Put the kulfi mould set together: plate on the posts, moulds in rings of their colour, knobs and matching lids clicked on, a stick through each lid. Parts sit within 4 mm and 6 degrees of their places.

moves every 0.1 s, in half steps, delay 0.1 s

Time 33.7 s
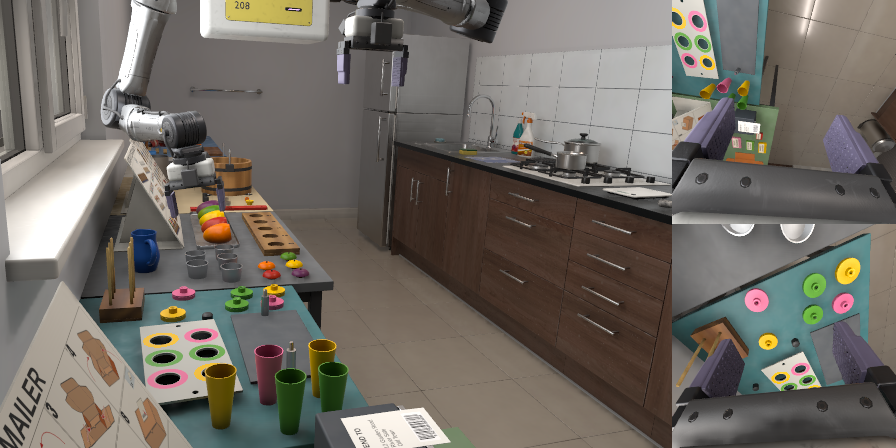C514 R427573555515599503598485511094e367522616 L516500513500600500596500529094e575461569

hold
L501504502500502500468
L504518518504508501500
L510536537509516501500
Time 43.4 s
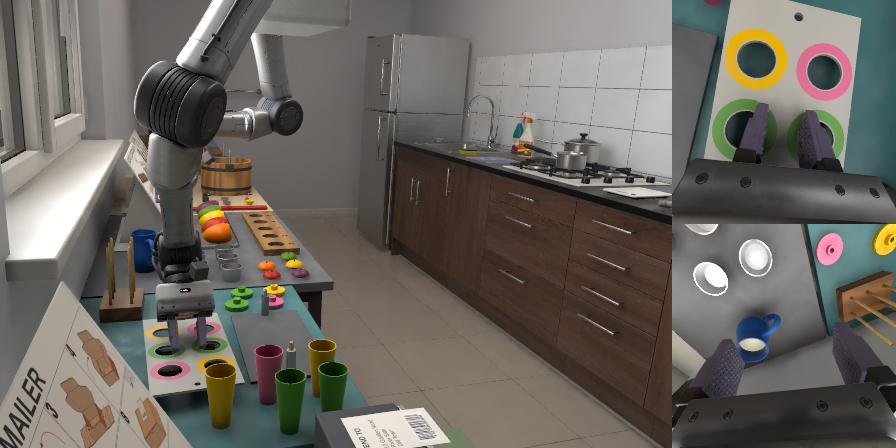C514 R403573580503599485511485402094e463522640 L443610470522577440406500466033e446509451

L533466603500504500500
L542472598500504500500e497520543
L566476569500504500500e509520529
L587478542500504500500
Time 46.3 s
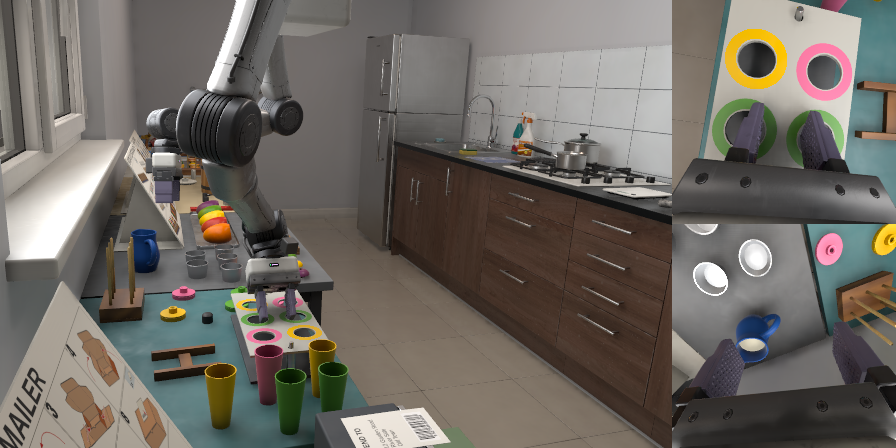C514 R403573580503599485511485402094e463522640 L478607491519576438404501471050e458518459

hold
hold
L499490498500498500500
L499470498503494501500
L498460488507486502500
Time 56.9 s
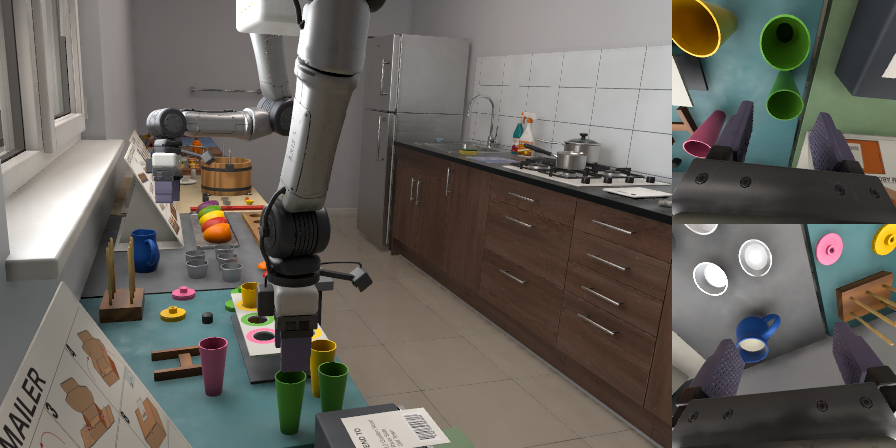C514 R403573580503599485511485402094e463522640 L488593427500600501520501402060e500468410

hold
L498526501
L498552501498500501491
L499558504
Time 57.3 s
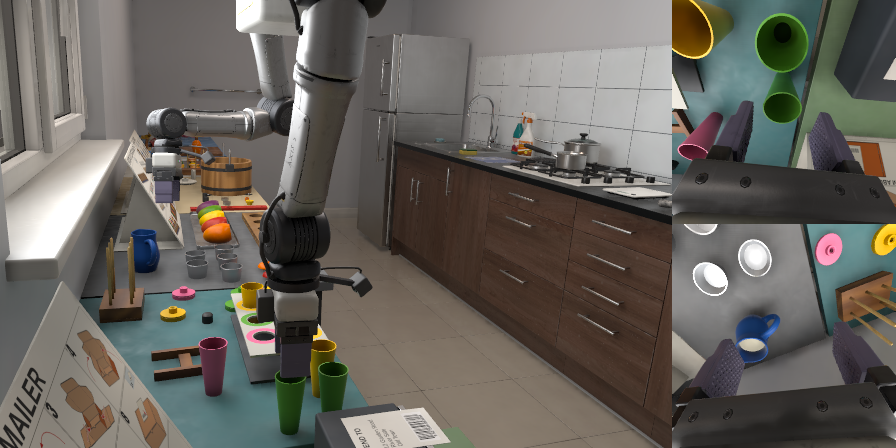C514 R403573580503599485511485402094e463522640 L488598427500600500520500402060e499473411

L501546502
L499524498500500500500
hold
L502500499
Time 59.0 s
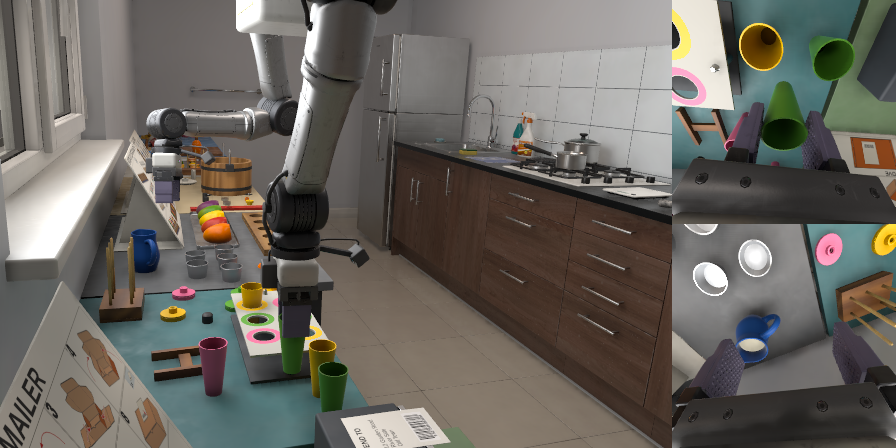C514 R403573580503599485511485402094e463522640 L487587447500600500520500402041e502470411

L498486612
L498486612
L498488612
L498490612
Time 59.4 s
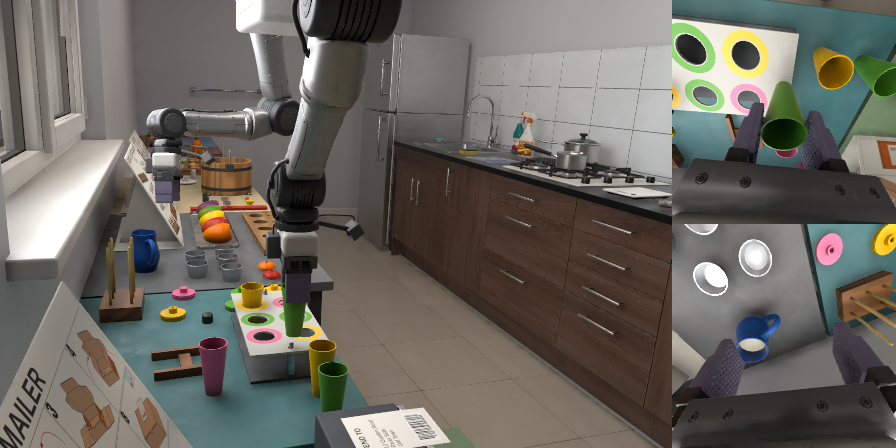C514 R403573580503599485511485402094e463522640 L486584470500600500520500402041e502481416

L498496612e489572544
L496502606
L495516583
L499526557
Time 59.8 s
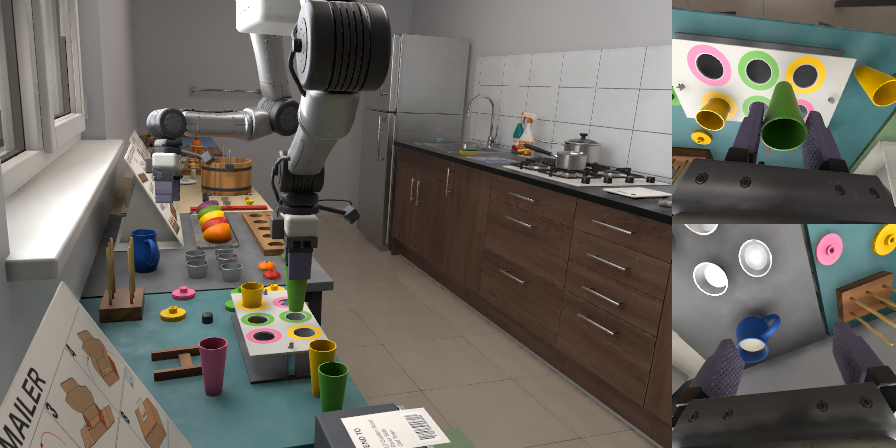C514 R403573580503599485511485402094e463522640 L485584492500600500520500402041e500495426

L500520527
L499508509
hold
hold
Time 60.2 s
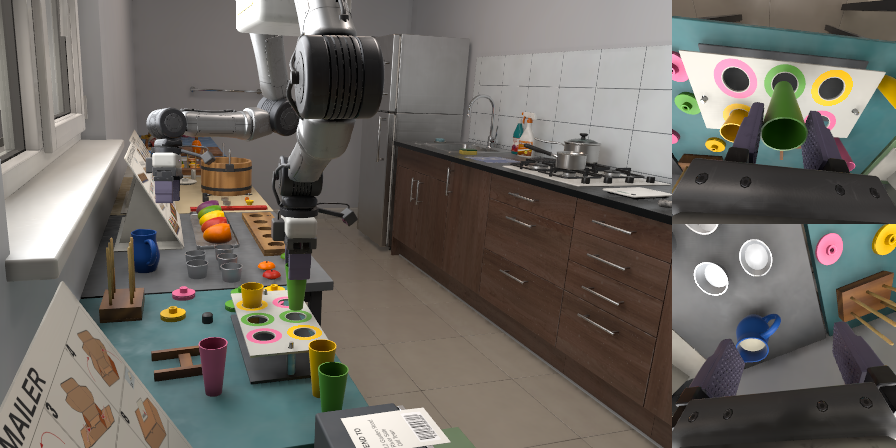C514 R403573580503599485511485402094e463522640 L485587497500600500520500402041e500499429

L499526498
L499552496
L499564498
L502558499e488522523
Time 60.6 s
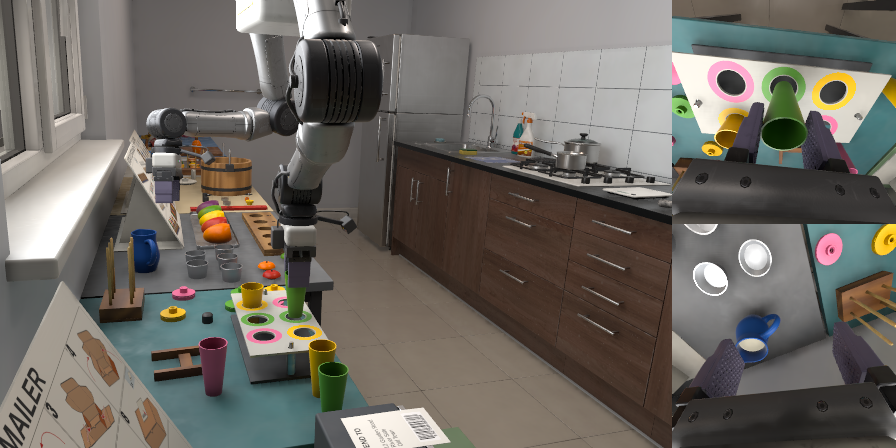C514 R403573580503599485511485402094e463522640 L485594497500600500520500402041e499502432

L502542499
L500528500500500500513
L500514500
L500506500
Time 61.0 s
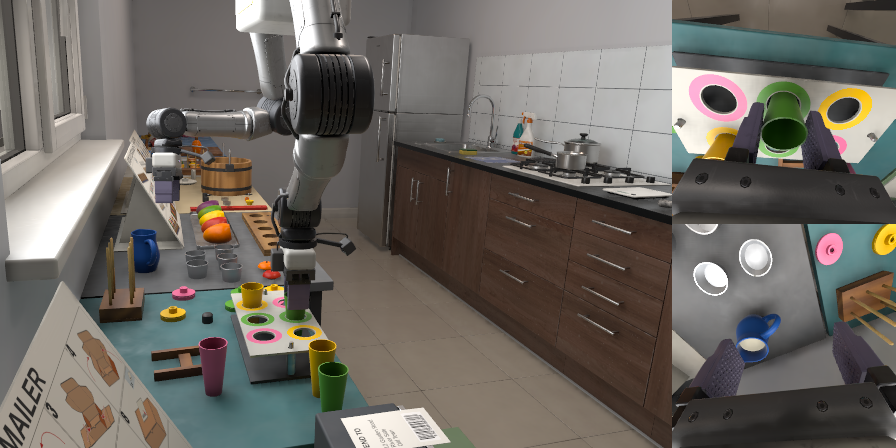C514 R403573580503599485511485402094e463522640 L486602497500600500520500402041e498504435

hold
hold
hold
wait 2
L501474497
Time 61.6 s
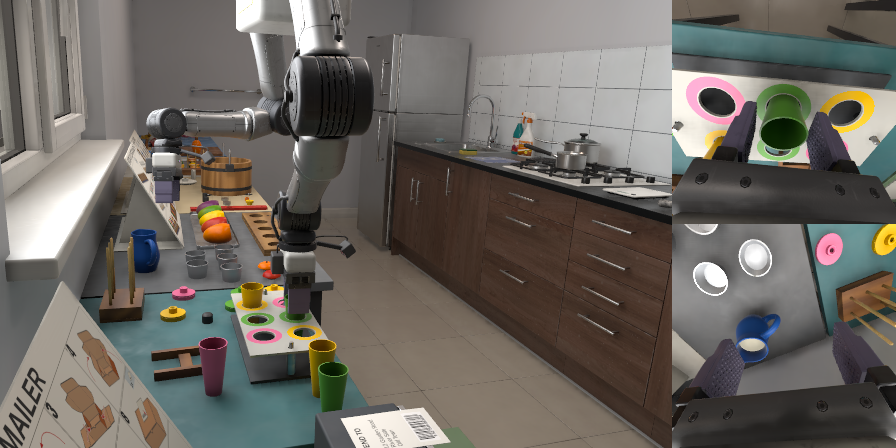C514 R403573580503599485511485402094e463522640 L485603497500600500520500402054e498504435

L502446493
L509424474
L514420451500500500506
L523440421e515420436
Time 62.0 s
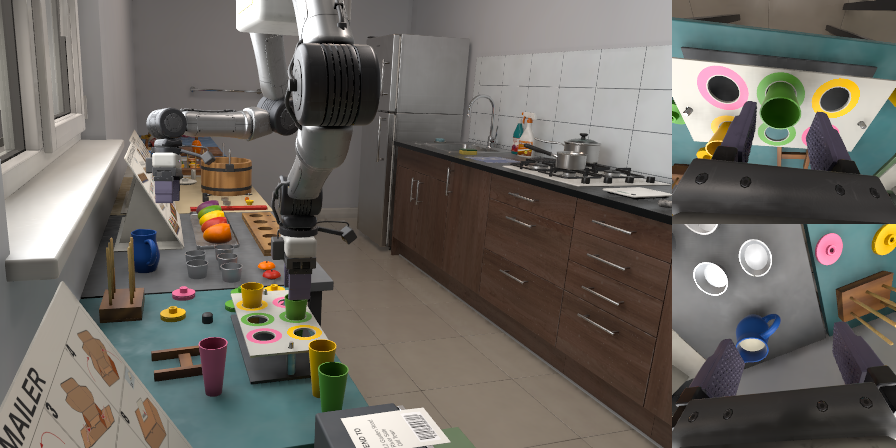C514 R403573580503599485511485402094e463522640 L486591494500600500520500402054e501496427

L528470399
L532498389
L534514388
L532524391
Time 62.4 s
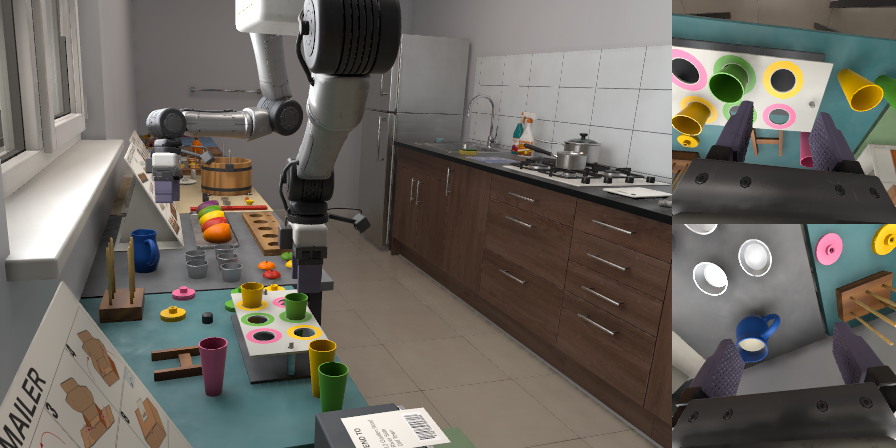C514 R403573580503599485511485402094e463522640 L492586474500600500520500402060e504480417

L529526394
L524528412
L518528438
L509518470
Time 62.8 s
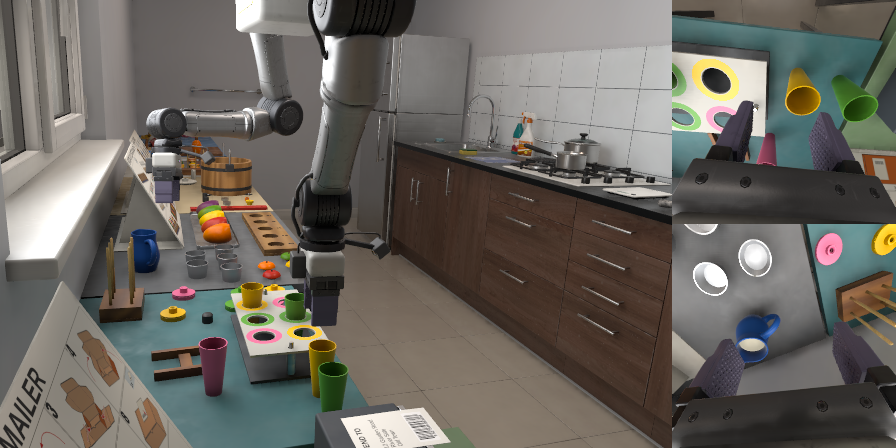C514 R403573580503599485511485402094e463522640 L498592454500600500520500402060e506474414

L503506491
hold
L500500500
L500504500
L499526503e488524508
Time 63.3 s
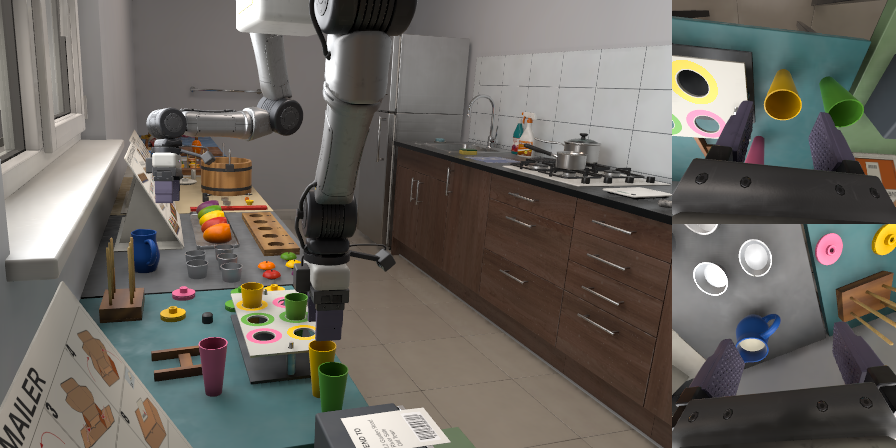C514 R403573580503599485511485402094e463522640 L499593452500600500520500402060e506475414

L499550503500500500491
L497556503
L502546499
L501526497
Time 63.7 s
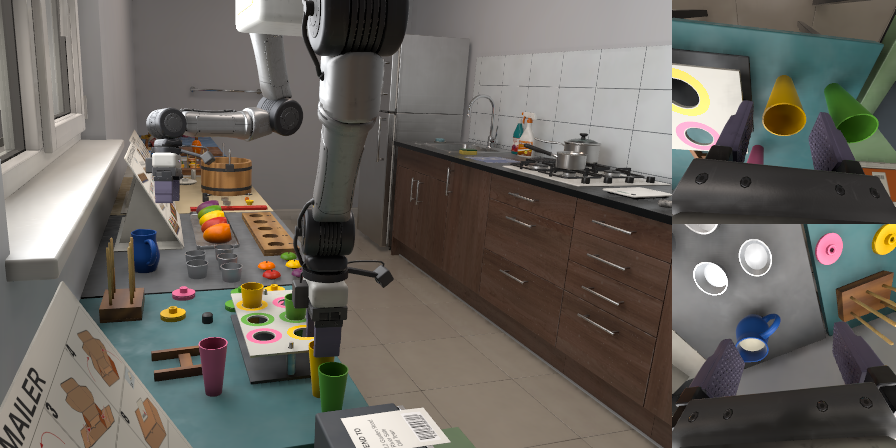C514 R403573580503599485511485402094e463522640 L499602452500600500520500402060e504483418

hold
hold
L500500500500500500487
hold
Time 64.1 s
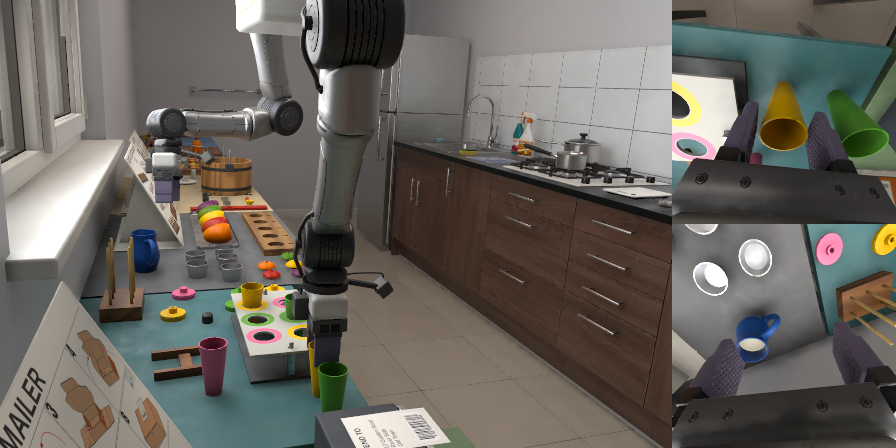C514 R403573580503599485511485402094e463522640 L499605452500600500520500402047e504484419

hold
hold
L500496500
L499478503500500500496
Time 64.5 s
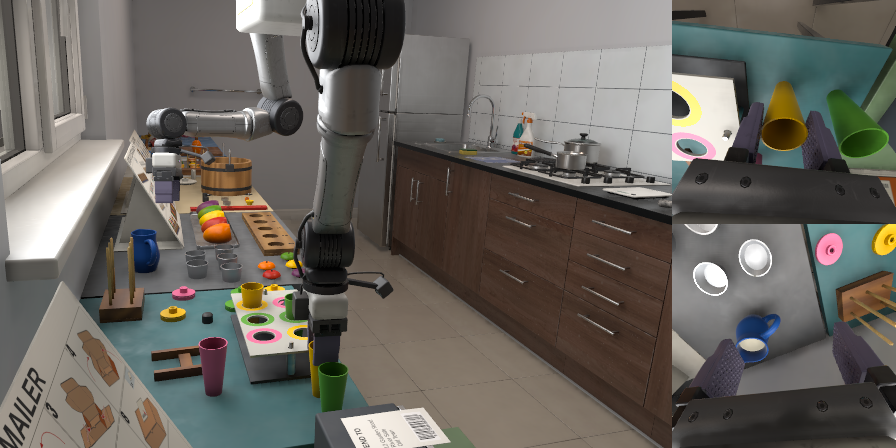C514 R403573580503599485511485402094e463522640 L499604452500600500520500402041e504483418

L497454505
L495430516
L491420532
L485430557
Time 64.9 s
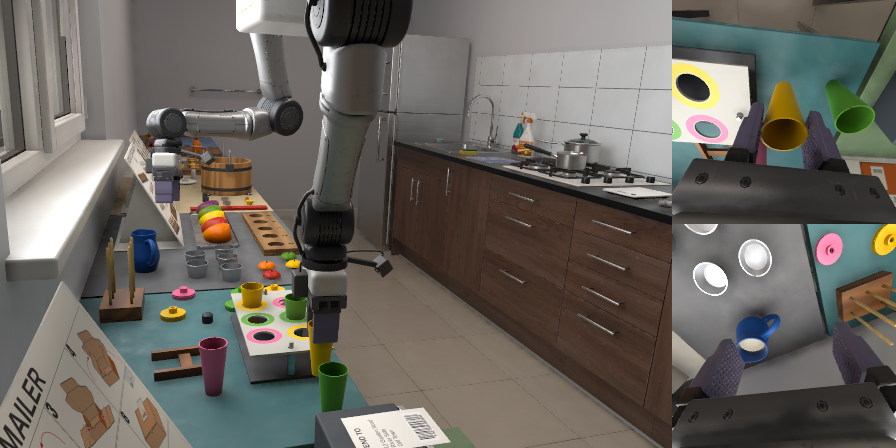C514 R403573580503599485511485402094e463522640 L498592455500600500520500402041e506475414

L479450578
L474474595e488536514
L474492596e483554524
L477508579
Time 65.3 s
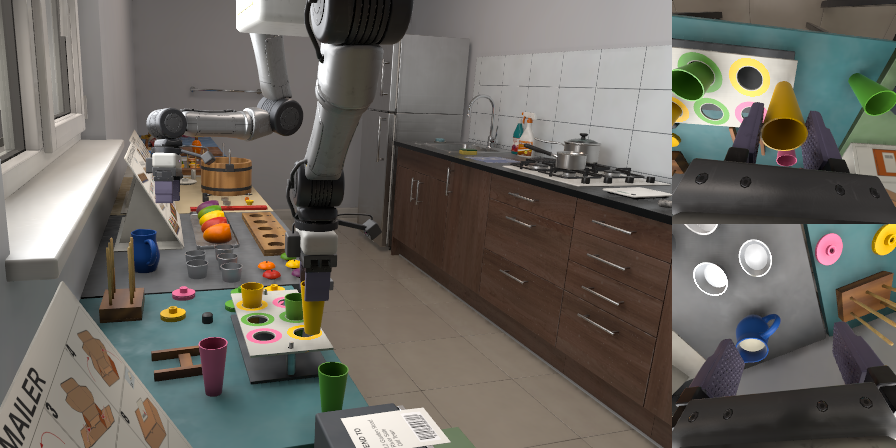C514 R403573580503599485511485402094e463522640 L492585472500600500520500402041e504480416

L487516557
L495512529
hold
hold
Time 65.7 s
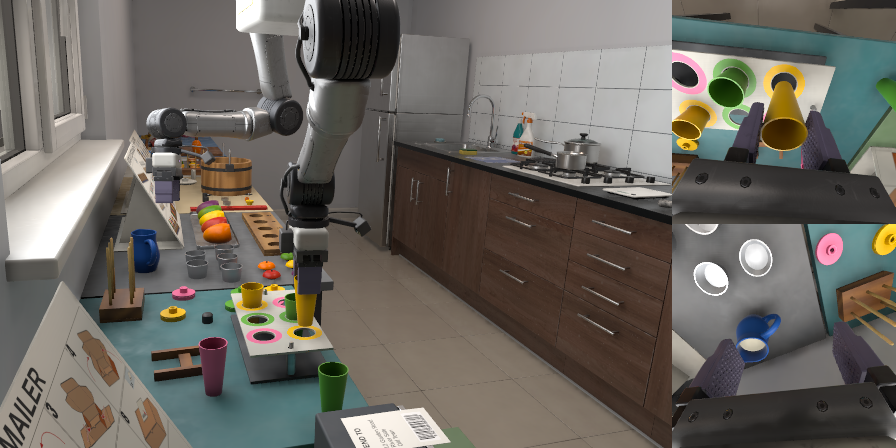C514 R403573580503599485511485402094e463522640 L491587480500600500520500402041e503486420

hold
L497528499
L497554499
L498564501
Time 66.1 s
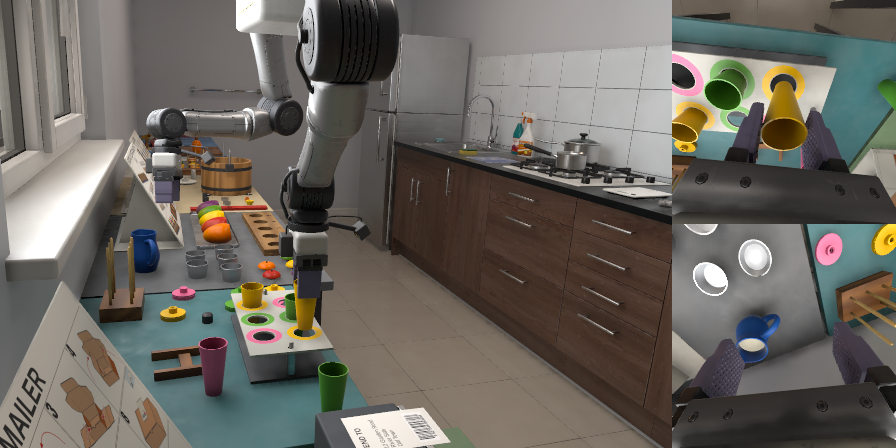C514 R403573580503599485511485402094e463522640 L490592480500600500520500402041e502489422

L500556500
L501542497
L500528500500500500513
L500514500
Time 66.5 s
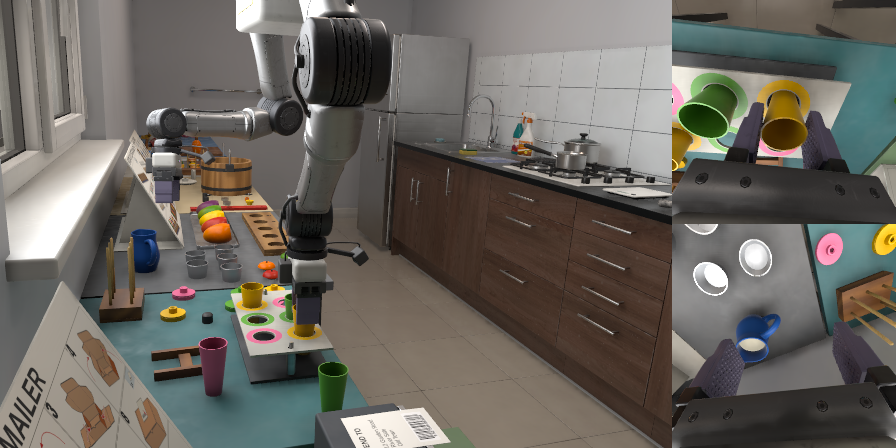C514 R403573580503599485511485402094e463522640 L490602480500600500520500402041e501495426

L500506500
hold
hold
hold
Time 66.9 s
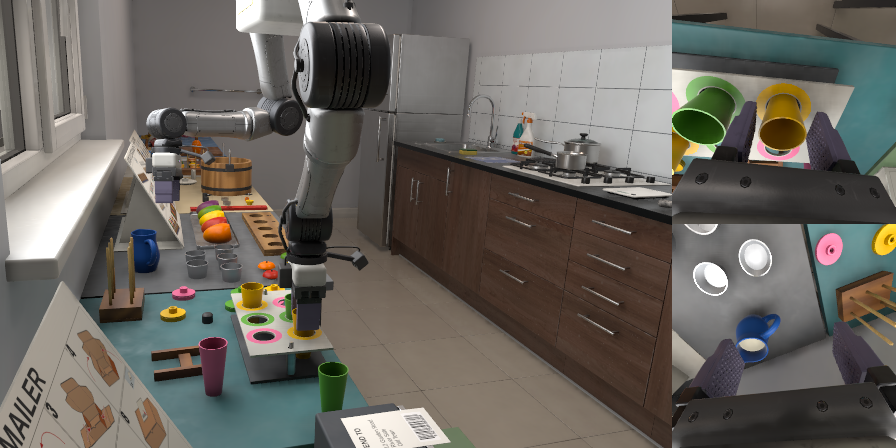C514 R403573580503599485511485402094e463522640 L490603480500600500520500402054e501495426

hold
hold
L502474499e496486487
L502446493
L505422471
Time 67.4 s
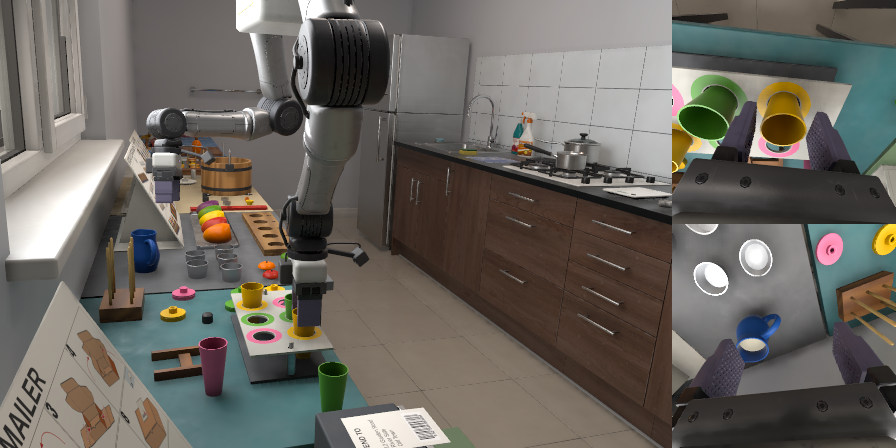C514 R403573580503599485511485402094e463522640 L491597479500600500520500402054e501492424

L513418448499500498506
L521440420
L527472399
L529500388
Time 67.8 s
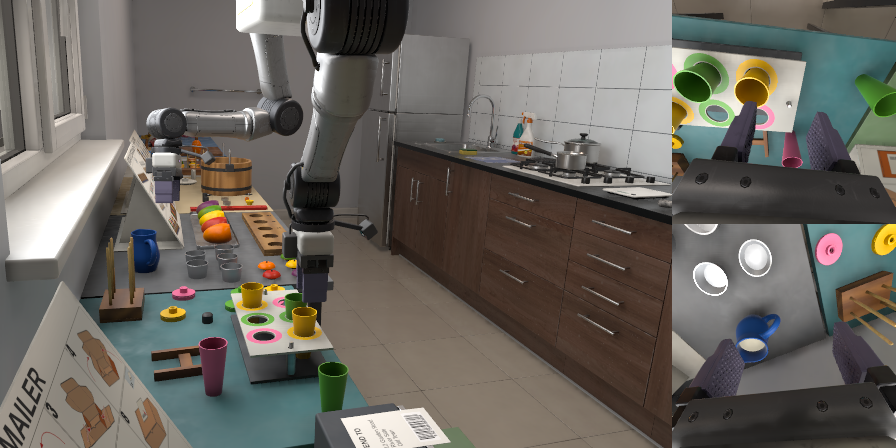C514 R403573580503599485511485402094e463522640 L495585465501600500520500402059e505475414

L529514388
L527522388
L528526390
L524528410
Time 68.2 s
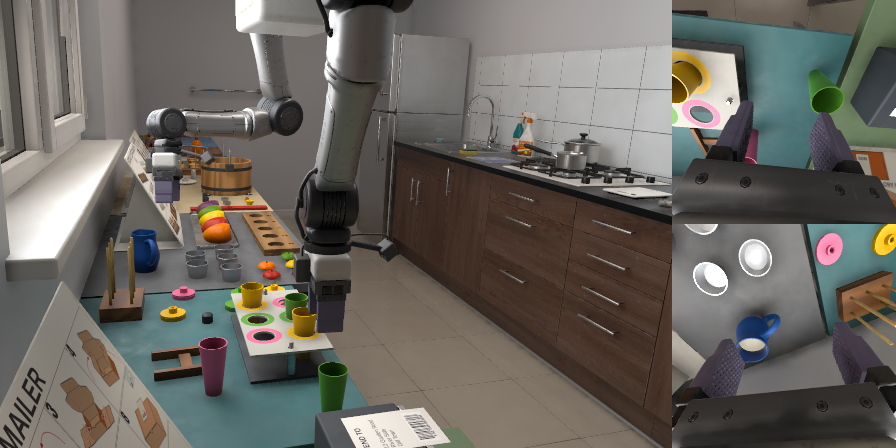C514 R403573580503599485511485402094e463522640 L501589442501600500520500402060e507467411

L515528436e494504500
L507518470
L501508489
hold
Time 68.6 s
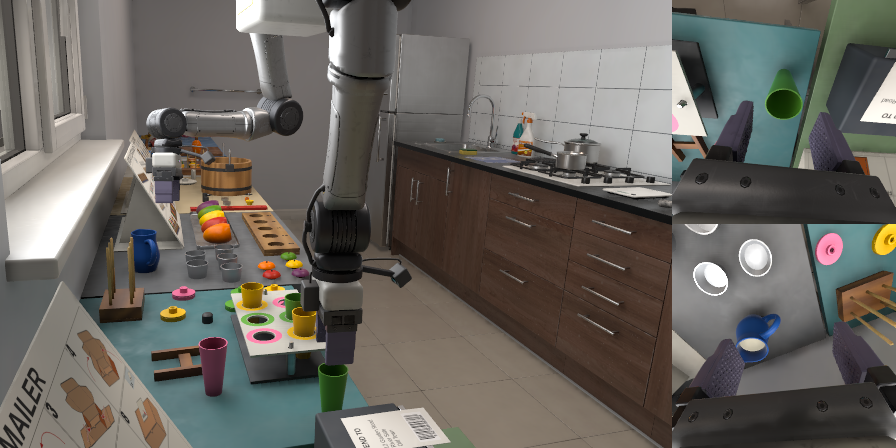C514 R403573580503599485511485402094e463522640 L503593433500600500520500402060e506468411

hold
L500526500
L501550502500500500491
L499558504
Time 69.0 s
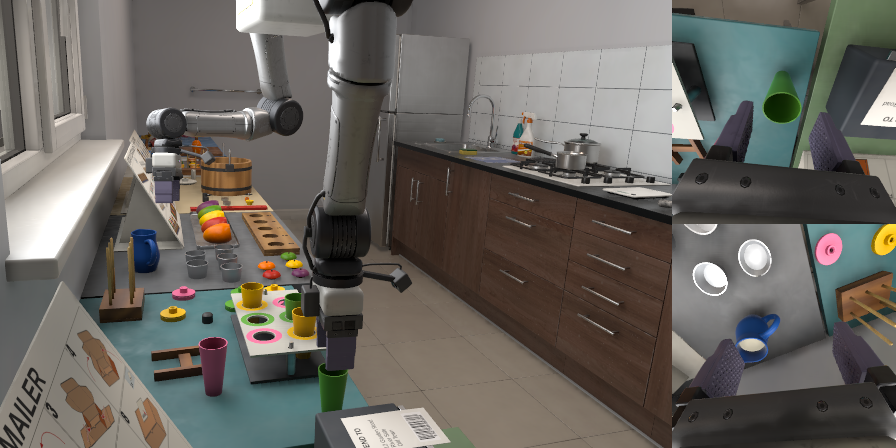C514 R403573580503599485511485402094e463522640 L503598433500600500520500402060e506473413

L501544502
L499524498
L500510500
hold
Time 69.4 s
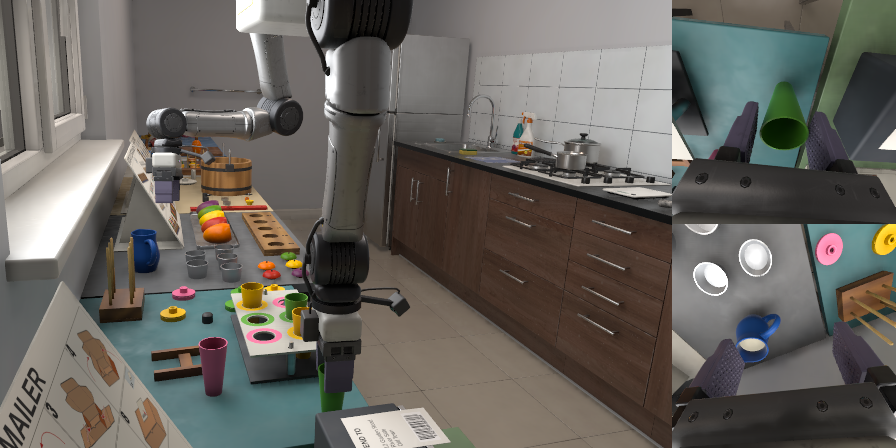C514 R403573580503599485511485402094e463522640 L503605433501600500520500402051e505478416

L500500500500500500487
hold
hold
hold
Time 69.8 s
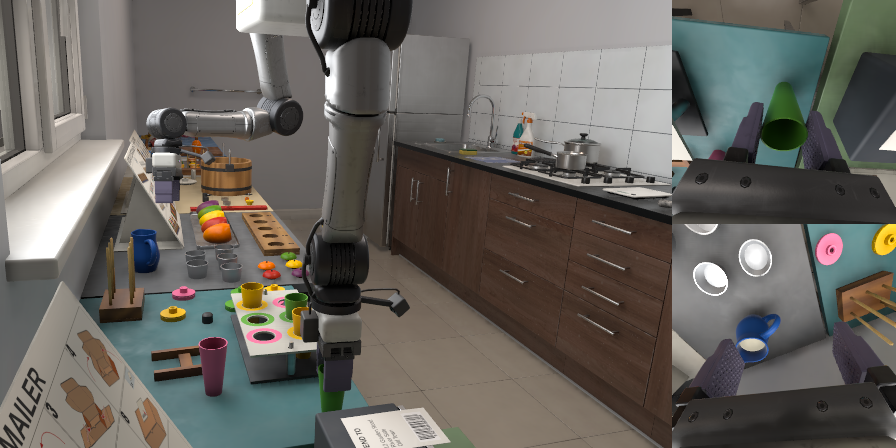C514 R403573580503599485511485402094e463522640 L503605433501600500520500402041e505478416

L500496500
L499476503498500501496
L494452508
L484434528
L468432552
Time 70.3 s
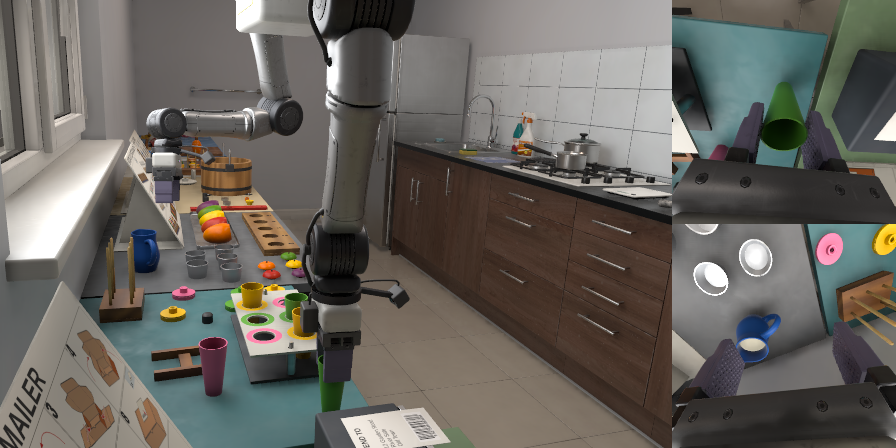C514 R403573580503599485511485402094e463522640 L502598434500600499520499402041e506472413

L457444575e488478487
L452460587
L446474593
L446482595
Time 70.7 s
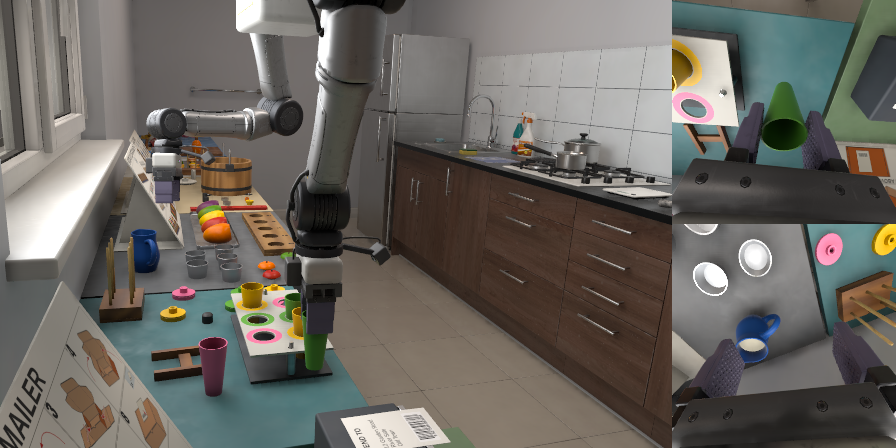C514 R403573580503599485511485402094e463522640 L493587450500600499520499402041e503471412

L444486594
L446488593
L446488595e467556523
L446490595
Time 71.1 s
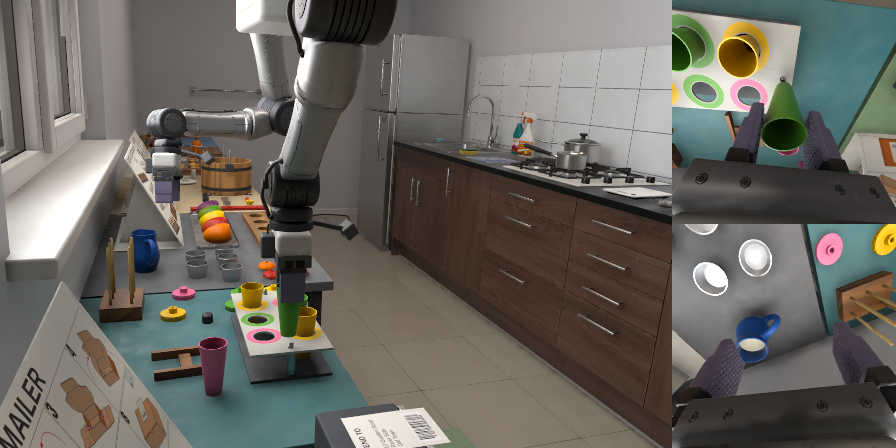C514 R403573580503599485511485402094e463522640 L482584469500600499520499402041e499481416

L444494594
L447502590
L458516572
L472526549
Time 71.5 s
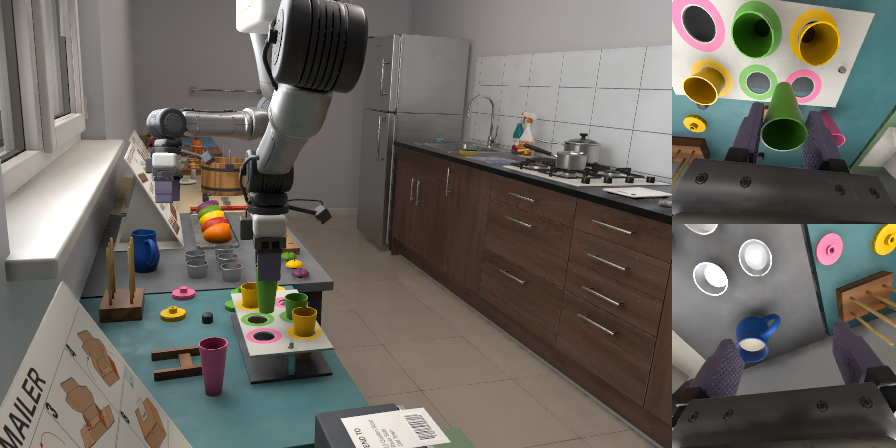C514 R403573580503599485511485402094e463522640 L471584488500600499520499402041e491494424

L488522523
hold
L499500498503500501500
hold
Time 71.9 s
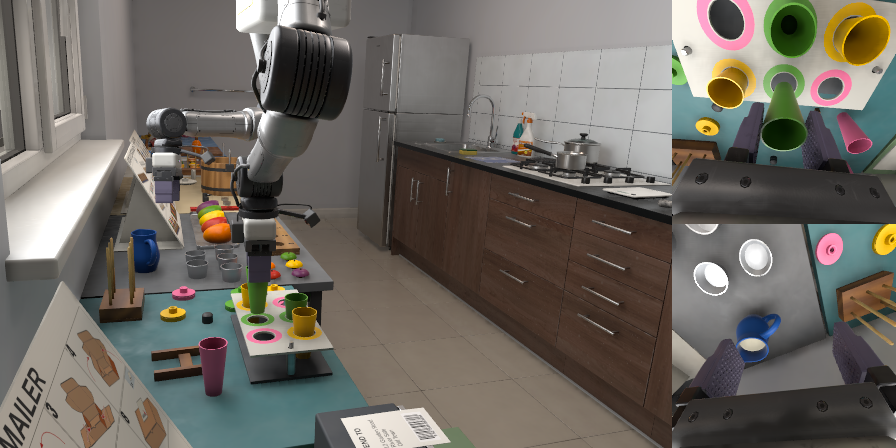C514 R403573580503599485511485402094e463522640 L468587492500600499520499402041e490498426

hold
L501528502e488510510
L503554501
L501564502
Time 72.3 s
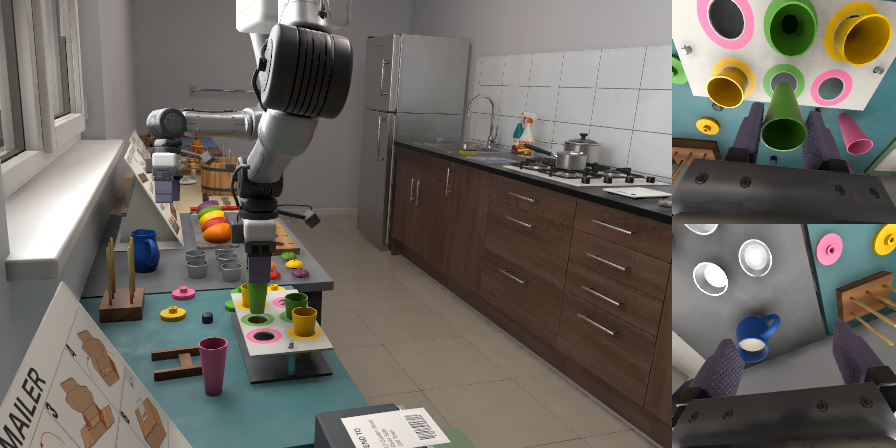C514 R403573580503599485511485402094e463522640 L468591492500600500520500402041e489499428

L502556499
L499542498
L500528500500500500513
L500514500
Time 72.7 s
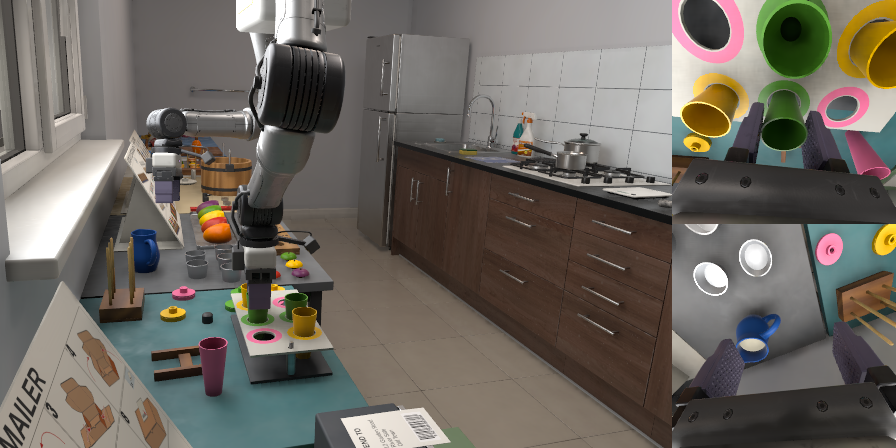C514 R403573580503599485511485402094e463522640 L468601492500600500520500402041e488503432

hold
hold
L500500500
hold
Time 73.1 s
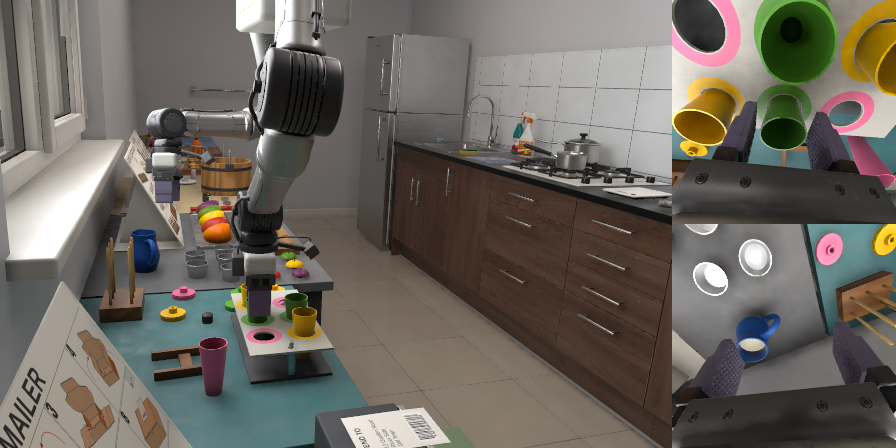C514 R403573580503599485511485402094e463522640 L468602492500600500520500402054e488504432

hold
hold
L501476497
L500450494
L493426479e501458458
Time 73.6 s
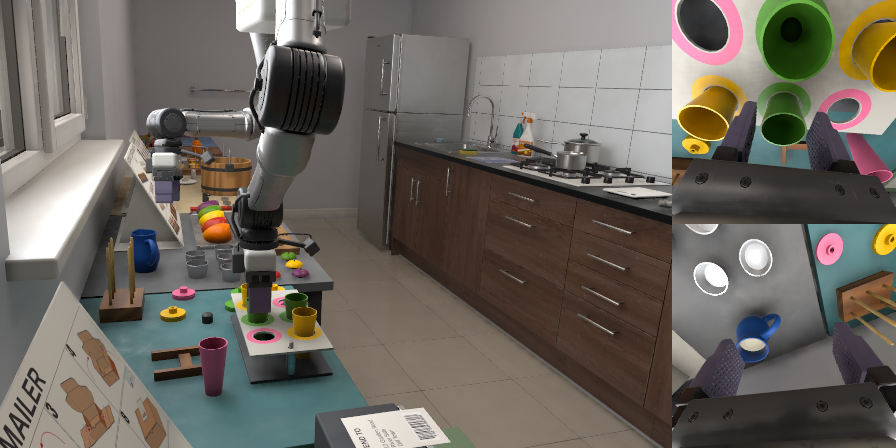C514 R403573580503599485511485402094e463522640 L468598492500600500520500402054e489501430

L487420458500500500506
L477438430
L475468407
L469496397
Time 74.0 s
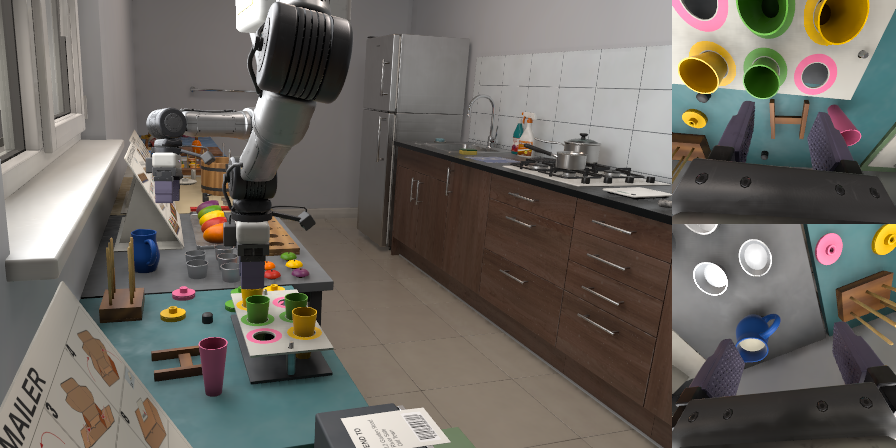C514 R403573580503599485511485402094e463522640 L465585479500600500520500402060e490489419

L469512397
L469524397
L470528400
L474528418e482484491
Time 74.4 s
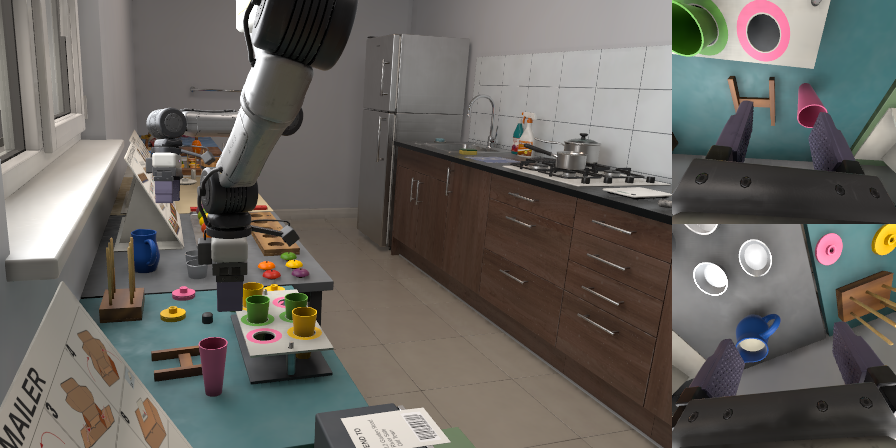C514 R403573580503599485511485402094e463522640 L459589458500600500520500402060e489481414

L482528445
L491518473
hold
L501500497
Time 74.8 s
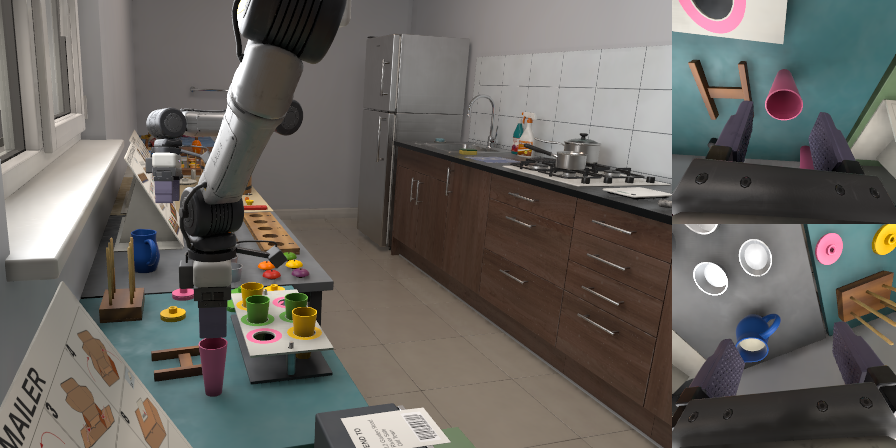C514 R403573580503599485511485402094e463522640 L456593450500600500520500402060e487480414

hold
L500504500
L501526502
L499550503499500498491
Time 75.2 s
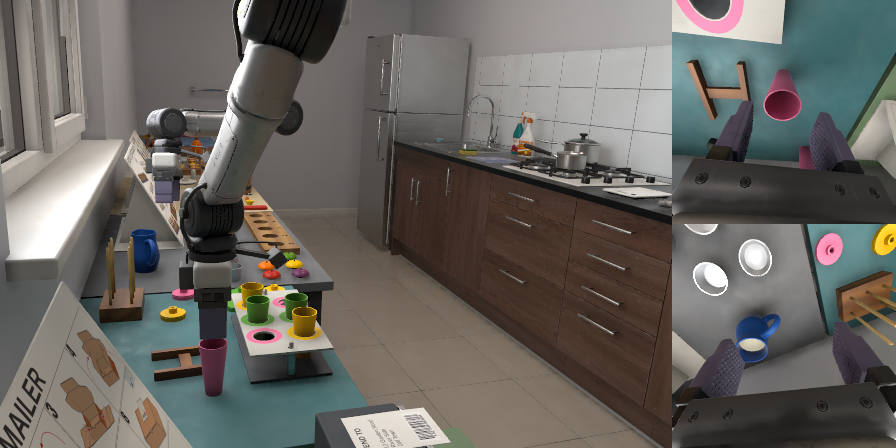C514 R403573580503599485511485402094e463522640 L456595450500600500520500402060e487482415

L499556503
L499546503
L502524499
L502508499
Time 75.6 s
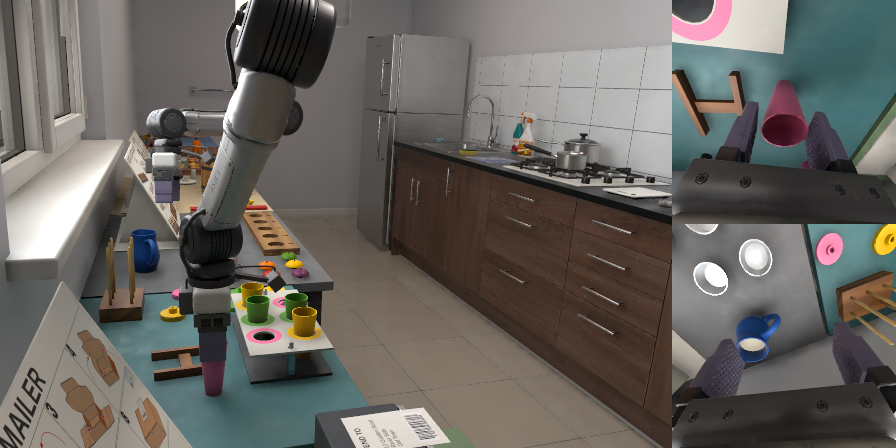C514 R403573580503599485511485402094e463522640 L456605451501600500520500402051e484488419

hold
L500500500498500501487
hold
hold
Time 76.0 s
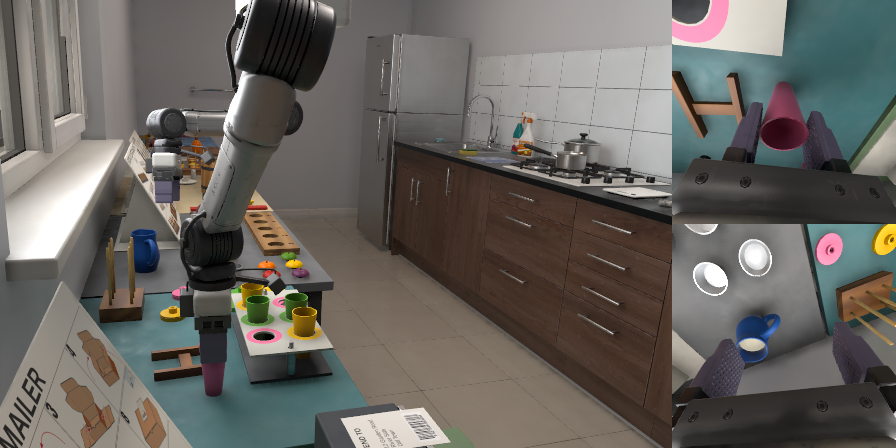C514 R403573580503599485511485402094e463522640 L456605450500600499520499402042e484488419

hold
L499496498
L500478500500500500496
L501456504
L512438519
